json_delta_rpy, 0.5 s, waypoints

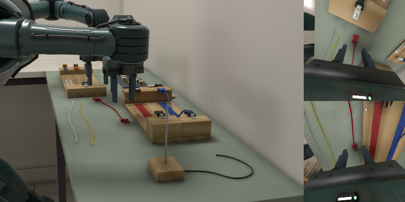R 401 -21 872, 0 1 -100, 99 16 0, 42. L 363 200 872, 0 -1 -100, 99 16 0, 46. Base. Camera 120 -1278 1222, 27 92 -27, 96 -28 2

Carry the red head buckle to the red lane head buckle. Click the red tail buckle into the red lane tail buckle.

{"right": {"position": {"x": -0.5, "y": -2.4, "z": -54.2}, "rotation": {"roll": -0.3, "pitch": 0.4, "yaw": 0.5}, "grip": 0.27}, "left": {"position": {"x": 0.5, "y": -0.9, "z": -56.0}, "rotation": {"roll": 0.0, "pitch": 0.1, "yaw": 0.5}, "grip": 0.27}}
